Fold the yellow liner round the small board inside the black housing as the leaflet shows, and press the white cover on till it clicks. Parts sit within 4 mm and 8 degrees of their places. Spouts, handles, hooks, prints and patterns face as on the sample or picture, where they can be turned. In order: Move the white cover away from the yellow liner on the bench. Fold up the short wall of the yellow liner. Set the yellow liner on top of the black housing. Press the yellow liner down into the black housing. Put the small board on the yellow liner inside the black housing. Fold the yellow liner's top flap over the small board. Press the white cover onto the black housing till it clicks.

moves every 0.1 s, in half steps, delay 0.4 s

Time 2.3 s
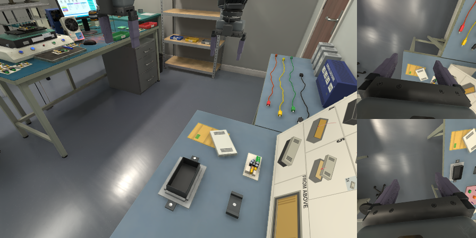C538 R453543399500600500590500457094e438514483 L544565432500600500590500457094e569521517

hold
B503498502
B510492506
B519485513
B528478519
B536472524
B543467528
B548464532
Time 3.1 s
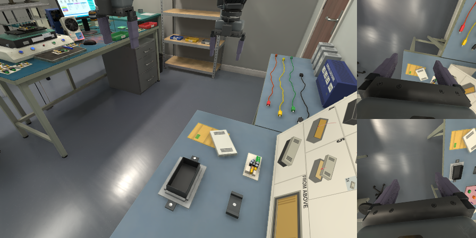C538 R452544397500600500591500458094e436514482 L543565432500600500591500458094e567521517

B551462534
B551462534
B550463533
B547465531
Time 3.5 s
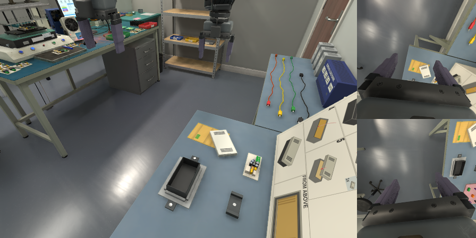C538 R442544384500600500594500465094e422514469 L530565426500600500594500465094e550521513

B542469527
B535473523
B526479518
B518486513
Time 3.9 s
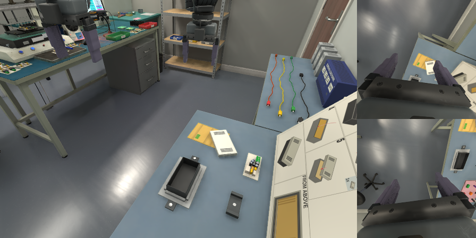C538 R432543365500600500597500475094e403514448 L515565416500600500597500475094e525521505

B508494506
hold
hold
hold
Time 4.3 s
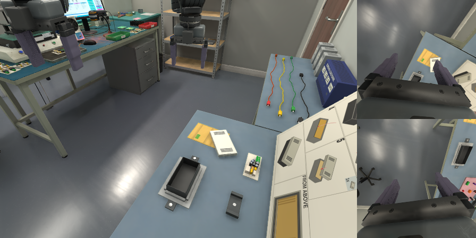C538 R426543353500600500598500482094e391514432 L505565409500600500598500482094e509521498

hold
hold
hold
R500506500 L500506500
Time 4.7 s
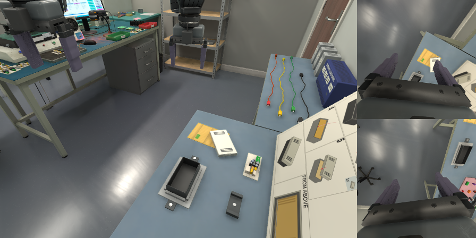C538 R426544352500600500598500482094e390514430 L505565409500600500598500482094e507521497

R500518500e500518500 L500518500e500518500
R500532500e500536500 L500532500e503536499
R500544500e500544500 L500544500e500544500
R500552500e501544503 L500552500e495542501
R500550500e501544503 L500550500e496542502
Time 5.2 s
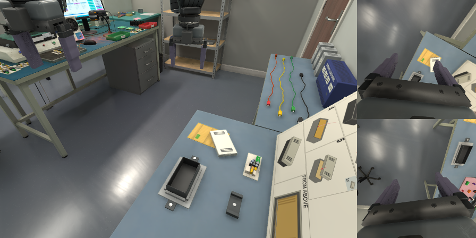C538 R426544352500600500598500482094e390514430 L505565408500600500598500482094e507521497

R500544500e500542500 L499544502e500542500
R500540500e500542500 L500540500e500542500
R500540500e500542500 L500540500e500542500
R500540500e500542500 L500540500e500542500
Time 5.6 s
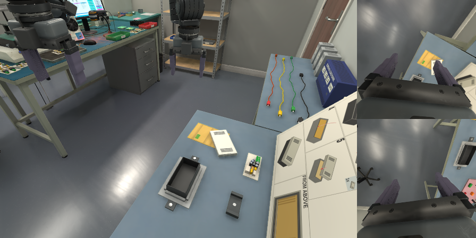C538 R426553352500600500598500482094e390523430 L505575408500600500598500482094e506529497

R500538500e498542499 L500538500e503542499
R500530500e498540496 L500530500e507542500
R500516500e499524497 L500516500e505526499
hold
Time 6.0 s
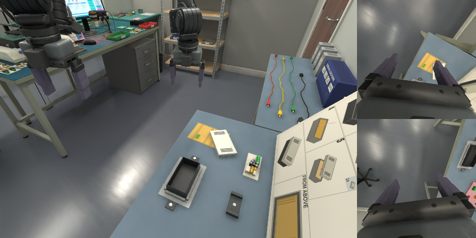C538 R426563352500600500598500482094e390532430 L505584408500600500598500482094e506539497

hold
hold
hold
hold
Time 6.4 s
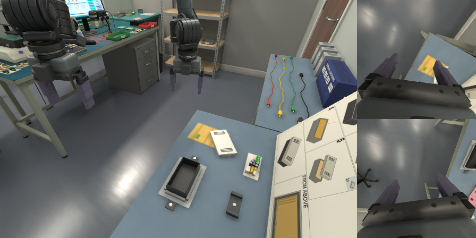C538 R426569352500600500598500482094e389540430 L505591409500600500598500482094e507547497

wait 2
L509506489500498500490
L522512476500494500500
L540522454500490500500
L557532436500486500500
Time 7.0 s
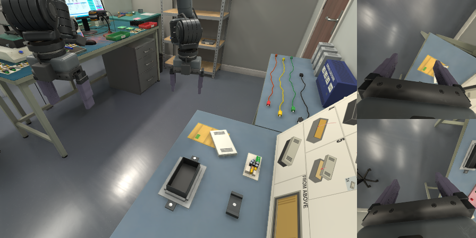C538 R426569352500600500598500482094e389540430 L505591408500600500598500482094e507547497

L566538425500482500500
L571538421500482500500
L572538420498482499500
L572538420498482499500
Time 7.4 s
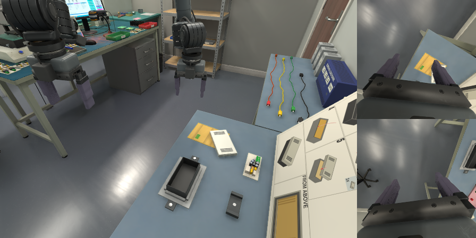C538 R426569352500600500598500482094e390540430 L510593403500600500599500486084e504550491

L569538425499482497500
L563534431499484497500
L548526447498488499500
L530516466498492499500
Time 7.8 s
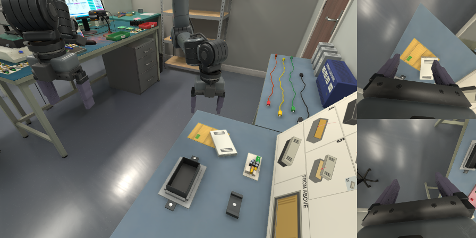C538 R426569352500600500598500482094e389540430 L525602386499600500600501500084e501556470

L515508486
hold
hold
hold
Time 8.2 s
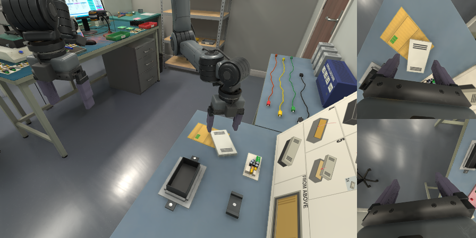C538 R426569352500600500598500482094e389540430 L538609371499600500599501511084e502557452

hold
hold
hold
L498514499
L497530498
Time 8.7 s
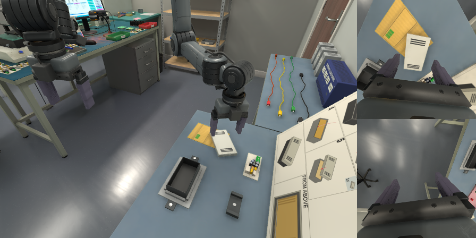C538 R426569352500600500598500482094e390540430 L540610369500600500599500513084e502557450

L494542499
L494544499
L497538501
L500528500
L500516500
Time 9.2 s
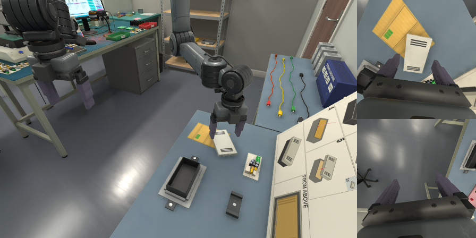C538 R426569352500600500598500482094e390540430 L539614369500600500599500513084e501557449

hold
hold
hold
hold
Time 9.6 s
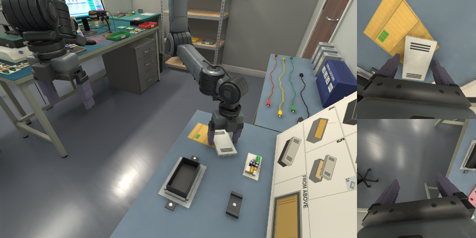C538 R426569352500600500598500482094e390540430 L539622369500600500599500513084e498557447

L500500500502500501460
L500500500502500501460
L501498498500500500460
L500500500
L500500500500500500460
L500500500500500500490
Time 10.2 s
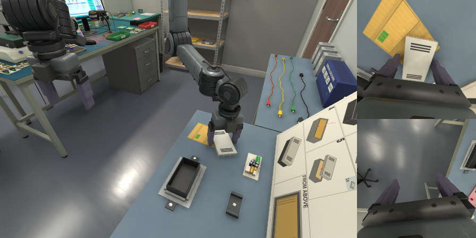C538 R426569352500600500598500482094e390540430 L538622369500600500599500513084e498557447

L500500500500500500490
L500500500500500500490
hold
hold
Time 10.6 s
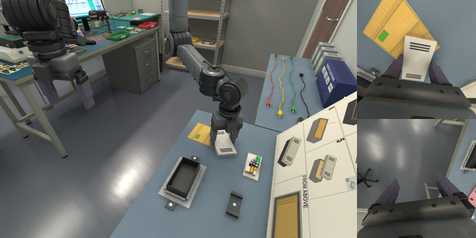C538 R426569352500600500598500482094e390540430 L539622369500600500599500513065e498557447

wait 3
L500488500
L503476502
L525470508500510500500
L546472516500522500500
L567482524500532500500
L578494526500538500500
L581500528500540500500
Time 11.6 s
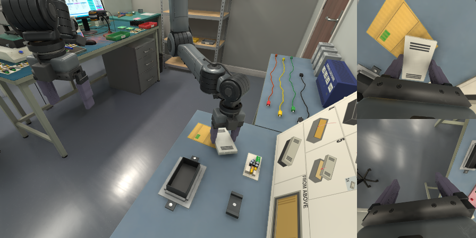C538 R426569352500600500598500482094e390540430 L539619369500600500599500512065e499557448

L579502527501538498500
L572506527501534498500
L561514523500528500500
L535522512500518500500
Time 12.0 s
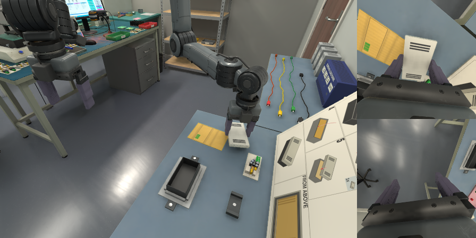C538 R426569352500600500598500482094e390540430 L554616374499600500599501486065e502556447

L512526503
L500524500
L499520502
L500512500
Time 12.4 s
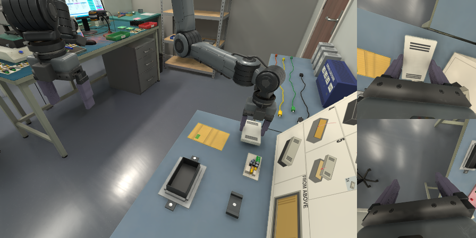C538 R426569352500600500598500482094e390540430 L569618379499600501593501464065e507555445

hold
hold
L500500500500500500500
hold
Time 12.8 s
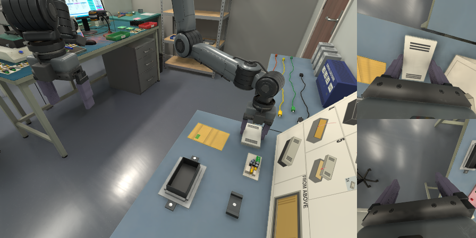C538 R426569352500600500598500482094e389540430 L570622379500600500592500462065e507555444

hold
hold
L500500500500500500518
hold
hold
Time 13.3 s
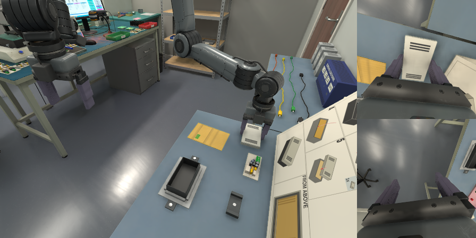C538 R426569352500600500598500482094e390540430 L570622379500600499592500462065e507555444

hold
hold
hold
hold
hold
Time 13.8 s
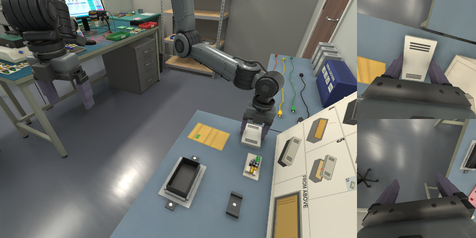C538 R426569352500600500598500482094e390540430 L570622379500600499592500462072e507555444

L500490500503500499500
L499476502
L495452501
L482438503
L448452506500502500500
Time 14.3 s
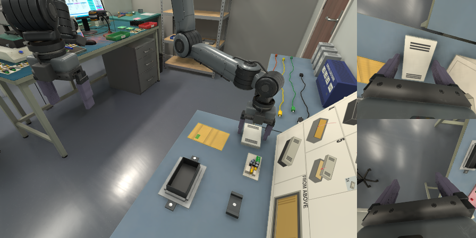C538 R426569352500600500598500482094e390540430 L570622379500600500592500462083e507555444

L414476511500506500500
L395494516501508503500
L394500513501508503500
L397498512500508500500
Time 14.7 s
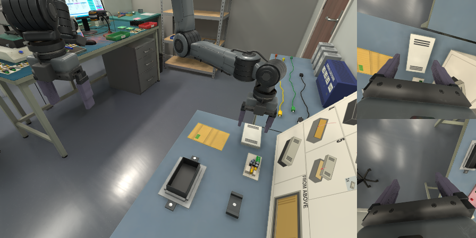C538 R426569352500600500598500482094e390540430 L567611380501600500592499462083e506556446

L396498514500508500500
L400500514500506500500
L412500510500506500500
L438500507
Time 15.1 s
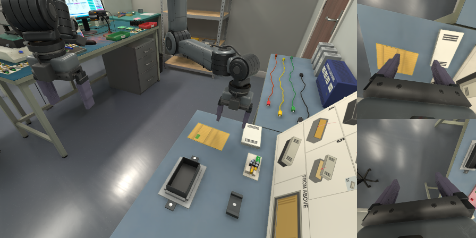C538 R426569352500600500598500482094e390540430 L544609383500600500590500456083e497557457

L460500504499504502500
L483500501
hold
hold
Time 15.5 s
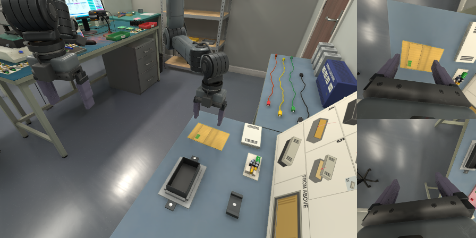C538 R426569352500600500598500482094e390540430 L524609386501600500588499452083e493556470

L500500500
hold
L500500500
hold
